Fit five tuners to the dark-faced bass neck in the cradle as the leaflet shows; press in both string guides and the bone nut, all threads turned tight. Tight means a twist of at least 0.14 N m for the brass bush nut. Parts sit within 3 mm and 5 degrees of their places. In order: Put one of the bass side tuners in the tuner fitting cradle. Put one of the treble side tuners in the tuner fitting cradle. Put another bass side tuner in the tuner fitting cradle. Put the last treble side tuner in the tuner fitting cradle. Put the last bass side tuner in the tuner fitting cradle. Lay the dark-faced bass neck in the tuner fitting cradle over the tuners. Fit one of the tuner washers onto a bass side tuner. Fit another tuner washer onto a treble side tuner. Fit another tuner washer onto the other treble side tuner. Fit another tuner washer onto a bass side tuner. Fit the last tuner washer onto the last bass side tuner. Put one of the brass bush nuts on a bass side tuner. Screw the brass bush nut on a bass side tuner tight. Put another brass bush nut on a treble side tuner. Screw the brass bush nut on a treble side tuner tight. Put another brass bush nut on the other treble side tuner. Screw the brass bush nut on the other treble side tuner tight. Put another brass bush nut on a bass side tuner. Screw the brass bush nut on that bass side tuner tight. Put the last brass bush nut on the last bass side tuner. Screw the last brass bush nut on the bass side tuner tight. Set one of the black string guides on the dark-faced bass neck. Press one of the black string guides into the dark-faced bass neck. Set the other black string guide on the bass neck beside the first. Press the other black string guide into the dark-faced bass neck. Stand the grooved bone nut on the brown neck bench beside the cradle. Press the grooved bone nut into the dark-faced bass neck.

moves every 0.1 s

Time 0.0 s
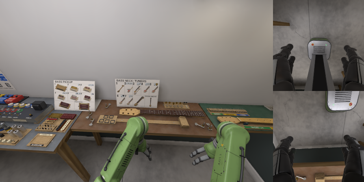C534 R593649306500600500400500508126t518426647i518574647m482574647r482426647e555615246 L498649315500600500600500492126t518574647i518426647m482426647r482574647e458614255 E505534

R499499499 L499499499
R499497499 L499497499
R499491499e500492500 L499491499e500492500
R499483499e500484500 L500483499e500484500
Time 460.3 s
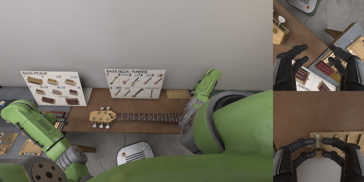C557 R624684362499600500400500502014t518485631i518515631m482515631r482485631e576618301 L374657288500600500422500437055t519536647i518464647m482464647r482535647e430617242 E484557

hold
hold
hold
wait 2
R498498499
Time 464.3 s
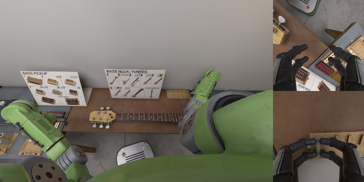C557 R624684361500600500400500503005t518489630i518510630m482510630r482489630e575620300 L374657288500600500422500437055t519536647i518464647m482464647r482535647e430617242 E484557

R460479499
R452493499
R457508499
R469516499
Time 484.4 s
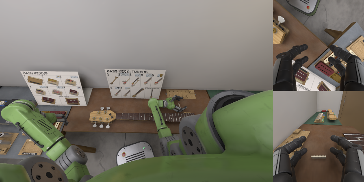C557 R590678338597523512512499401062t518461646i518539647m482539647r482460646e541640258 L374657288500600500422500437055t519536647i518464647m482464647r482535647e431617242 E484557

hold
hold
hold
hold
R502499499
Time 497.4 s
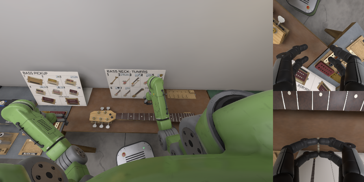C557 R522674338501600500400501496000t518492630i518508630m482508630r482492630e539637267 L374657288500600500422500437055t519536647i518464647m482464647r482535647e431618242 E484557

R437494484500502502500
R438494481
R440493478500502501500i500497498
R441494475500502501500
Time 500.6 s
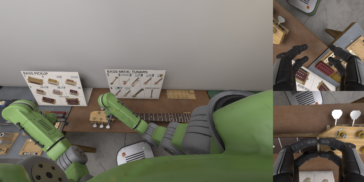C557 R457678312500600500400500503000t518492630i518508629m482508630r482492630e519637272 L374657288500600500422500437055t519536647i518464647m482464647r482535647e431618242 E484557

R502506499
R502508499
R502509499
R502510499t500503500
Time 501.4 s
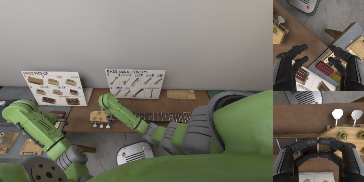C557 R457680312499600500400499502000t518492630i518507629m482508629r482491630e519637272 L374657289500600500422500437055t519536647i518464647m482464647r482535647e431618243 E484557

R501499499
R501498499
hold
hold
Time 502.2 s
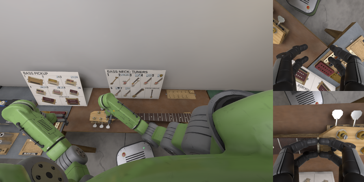C557 R457679312500600500400500502000t518492630i518507630m482508630r482492630e520637271 L374657288500600500422500437055t519536647i518464647m482464647r482535647e431618242 E484557

R501502500
R502504499
R502507499
R501509499
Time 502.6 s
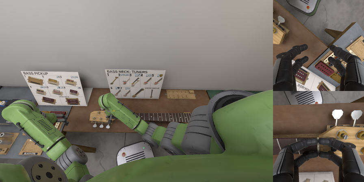C557 R457679312499600500400499503000t518492630i518508630m482508629r482492630e519637271 L374657289500600500422500437055t519536647i518464647m482464647r482535647e431618243 E484557

R502510499
R502510499
R502509500
R502505500
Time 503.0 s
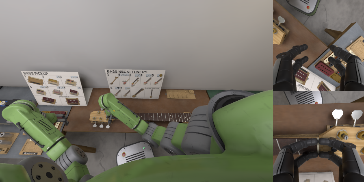C557 R456680312499600500400499502000t518492629i518508629m482508629r482491629e519637272 L374657289500600500422500437055t519536647i518464647m482464647r482535647e430618243 E484557

R502501499
R501499499
R501498499
hold
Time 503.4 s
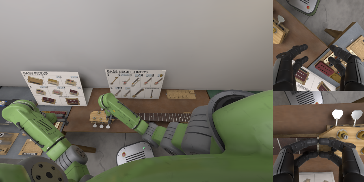C557 R457679312500600500400500502000t518492630i518507630m482507630r482492630e520637271 L374657288500600500422500437055t519536647i518464647m482464647r482535647e431618242 E484557

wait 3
Ri500497498m500496498
Rt500501499i500499499m500498499r500502499
Rt500499500i500501500m500501500r500499500
hold
Rt500498500i500502500m500502500r500498500
Rt500497500i500503500m500503500r500497500
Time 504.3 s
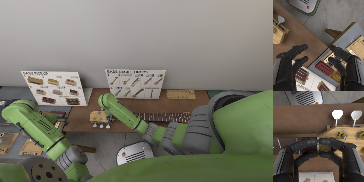C557 R457679312500600500400500502002t518490630i518509630m482509630r482490631e520637271 L374657288500600500422500437055t519536647i518464647m482464647r482535647e431618242 E484557

Rt500496500i500504500m500504500r500496500
hold
Ri500503500m500503500
Ri500502501m500502501
R501499500
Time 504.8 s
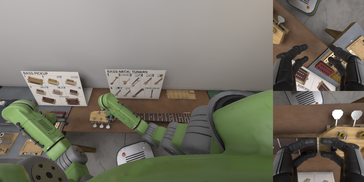C557 R457679312500600500400500502010t518487630i518513630m482513630r482487631e520637271 L374657288500600500422500437055t519536647i518464647m482464647r482535647e431618242 E484557

R501492500
R501484500t500498500i500502500m500502500r500499500
R500483499t500493500i500507500m500507500r500493500
R498487499t500488500i500512500m500512500r500487500
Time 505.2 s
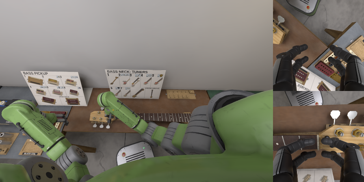C557 R457674312500600500400500503015t518484630i518515631m482515631r482485631e519636272 L374657288500600500422500437055t519536647i518464647m482464647r482535647e431618242 E484557

R497490499t500484501i500516500m500516500r500483500
R497489500t500485505i500518507m500518507r500482507
R495487500t500488507i500514508m500514508r500486508
R493486500t500493506
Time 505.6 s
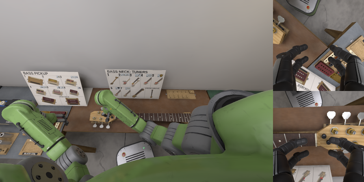C557 R455670312500600500400500502053t518466635i518535636m482535636r482465636e516634273 L374657288500600500422500437055t519536647i518464647m482464647r482535647e431618242 E484557

R492484499
R491483499
R491483499
R491483499
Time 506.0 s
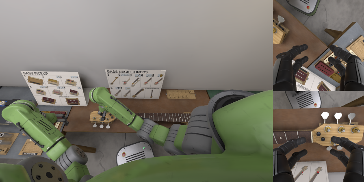C557 R451663312500600500400500502059t518463638i518538639m482538639r482462639e512628275 L374657288500600500422500437055t519536647i518464647m482464647r482535647e431618242 E484557

R491483500t500499500
R490483500
R491484500
R492485499
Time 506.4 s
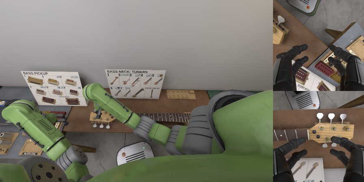C557 R446657312500600500400500502060t518462638i518538639m482538639r482462639e508621276 L374657288500600500422500437055t519536647i518464647m482464647r482535647e431618242 E484557

R493487499
R495489499
R496491499
R496491499500500500500
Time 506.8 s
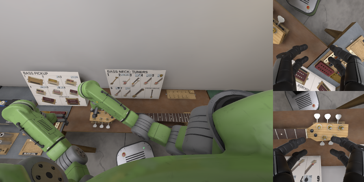C557 R443651312500600500400500502060t518462638i518538639m482538639r482462639e506617277 L374657288500600500422500437055t519536647i518464647m482464647r482535647e431618242 E484557

R498494500
hold
hold
hold
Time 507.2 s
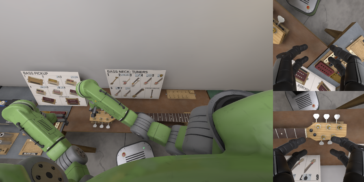C557 R442650312500600500400500502060t518462638i518538639m482538639r482462639e505615277 L374657288500600500422500437055t519536647i518464647m482464647r482535647e431618242 E484557

hold
hold
R502499499
hold
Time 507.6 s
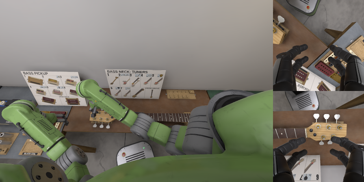C557 R442650312500600500400500502060t518462638i518538639m482538639r482462639e505615277 L374657288500600500422500437055t519536647i518464647m482464647r482535647e431618242 E484557

hold
hold
hold
hold
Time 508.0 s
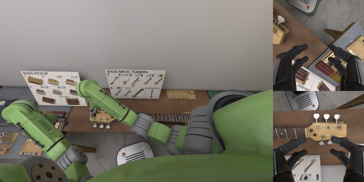C557 R442650312500600500400500502060t518462638i518538639m482538639r482462639e505615277 L374657288500600500422500437055t519536647i518464647m482464647r482535647e431618242 E484557

done
